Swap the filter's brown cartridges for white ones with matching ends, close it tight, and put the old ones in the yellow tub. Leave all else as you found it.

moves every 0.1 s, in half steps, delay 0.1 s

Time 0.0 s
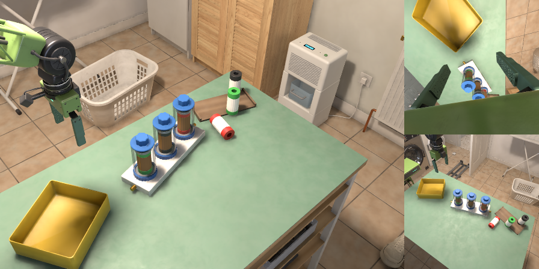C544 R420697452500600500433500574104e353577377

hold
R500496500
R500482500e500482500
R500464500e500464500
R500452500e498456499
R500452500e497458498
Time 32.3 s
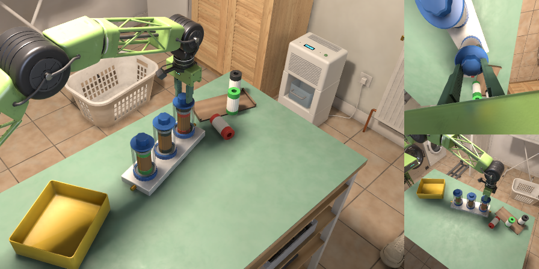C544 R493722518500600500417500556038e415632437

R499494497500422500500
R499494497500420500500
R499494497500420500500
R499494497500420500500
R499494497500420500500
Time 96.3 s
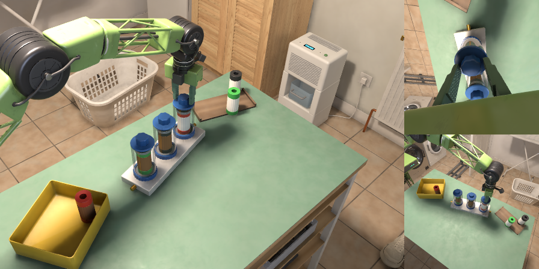C544 R493723517500600500595500469048e415632437

R500500500500420500500
R500500500500420500500
R500500500500422500500
R500500500500422500500
R500500500500420500500
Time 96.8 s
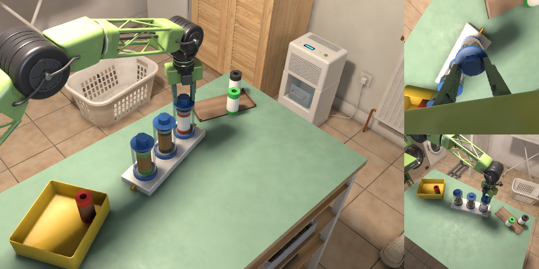C544 R493723517500600500590500543048e415632437

R500500500500420500500
R500500500500420500500
R500500500500420500500
R500500500500420500500
R500500500500420500500
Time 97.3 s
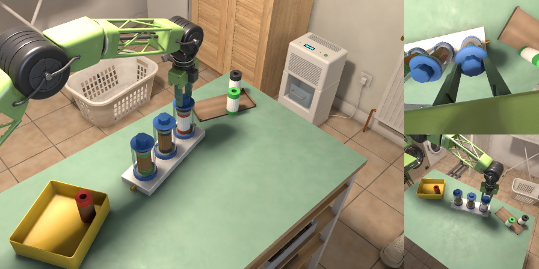C544 R493723517500600500534500594048e415631437

R500500500500422500500
R500500500500422500500
R500500500500420500500
R500500500500420500500
R500500500500420500500
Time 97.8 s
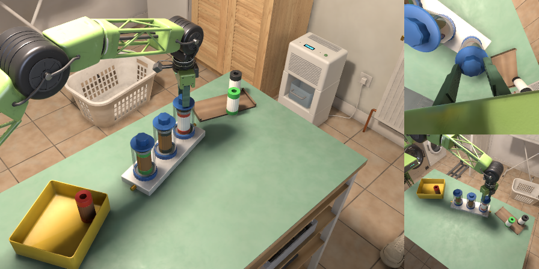C544 R493723517500600500459500591048e415631437

R500500500500420500500
R500502500500420500500
R500500500500422500500
R500498500500422500500
R500500500500420500500
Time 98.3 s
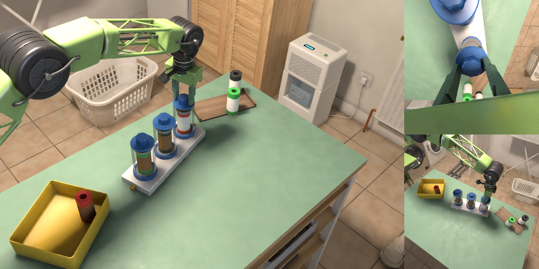C544 R493723517500600500405500530048e415632437

R500500500500420500500
R500500500500420500500
R500500500500420500500
R500500500500420500500
R500500500500420500500
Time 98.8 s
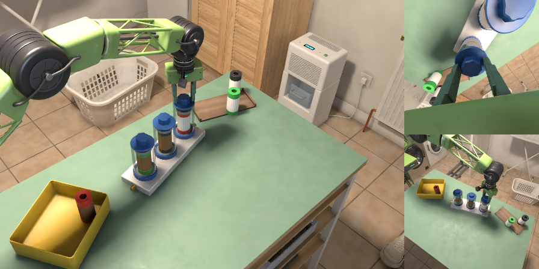C544 R493723517500600500411500455048e415632437

R500500500500422500500
R500500500500426500500
R500500500500454500500
hold
hold
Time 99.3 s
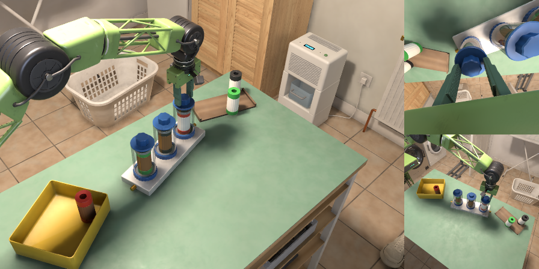C544 R493723517499600500438499422048e415632437

R500500500500500500482
hold
hold
hold
hold
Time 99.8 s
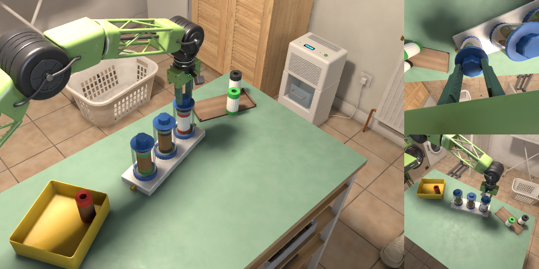C544 R493723517499600500438499421038e415632437

hold
R498500499500500500490
hold
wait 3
R498500499500534500500
R498500499500570500500
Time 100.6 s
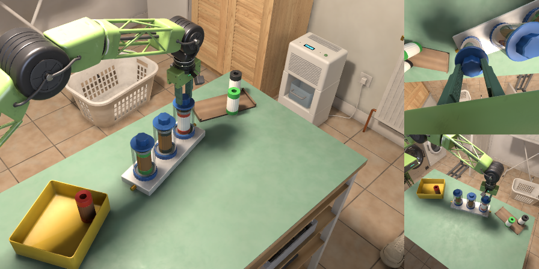C544 R493723517499600500435499424038e415632437

R500500500500580500500
R500500500500580500500
R500500500498580499500
R500500500498580499500
R500500500498580499500
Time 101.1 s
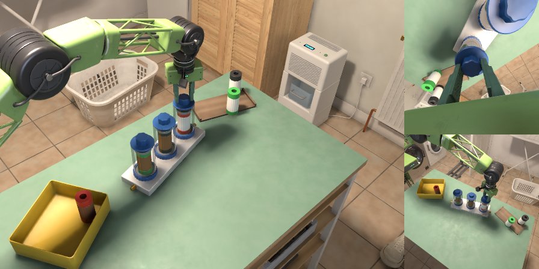C544 R493723517500600500400500497038e415632437

R500500500500580500500
R500500500500580500500
R500500500498580499500
R500500500498580499500
R500500500500580500500
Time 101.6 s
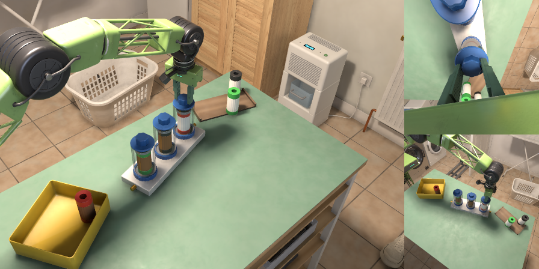C544 R493724517500600500422500562038e415632437

R500500500498578499500
R500500500498578499500
R501500498500580500500
R501500498500580500500
R501500498499580502500
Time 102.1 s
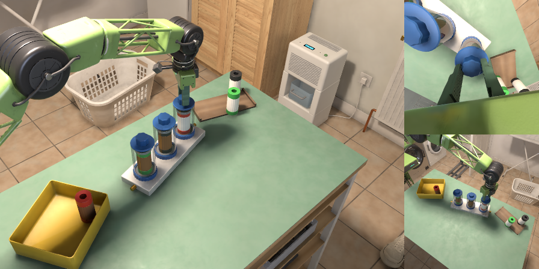C544 R493724517500600500487500599038e415632437

R500500500499580502500
R500500500499580502500
R501500498500580500500
R501500498499580502500
R501500498499580502500
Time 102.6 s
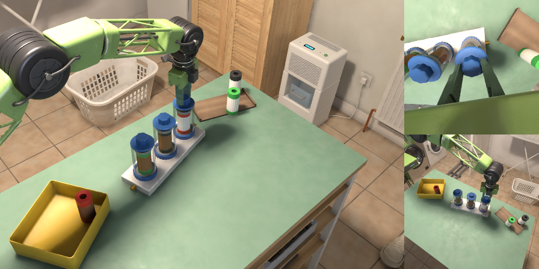C544 R493724518500600500560500580038e415632437

R501500498499578502500
R499500497499578502500
R499500497499580502500
R499500497499580502500
R499500497499580502500
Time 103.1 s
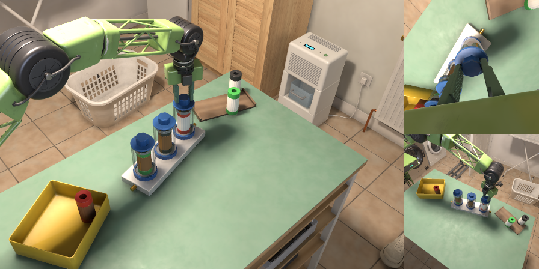C544 R493724518500600500600500509038e415632437

R499500497499580502500
R499500497499580502500
R499500497499574502510
R499500497499546502500
hold
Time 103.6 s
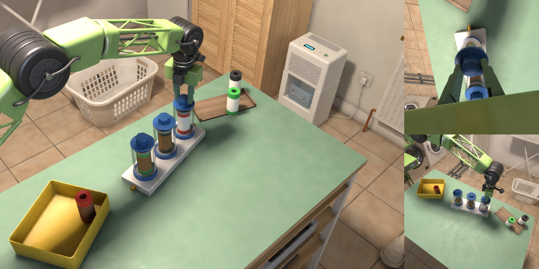C544 R493724517500600500584500446048e415632437

hold
R500500500500494500500
R500498500500466500500
R500500500500436500500
R499500502500422500500
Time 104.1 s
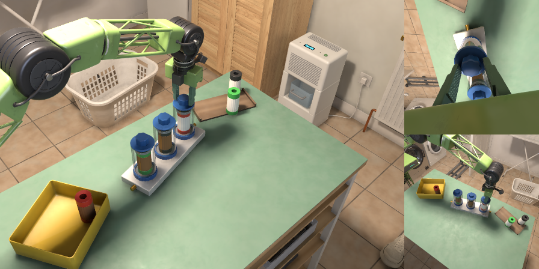C544 R493724517500600500592500461048e415632437

R500500500500420500500
R500500500500420500500
R500500500500420500500
R500500500500420500500
R500500500500420500500
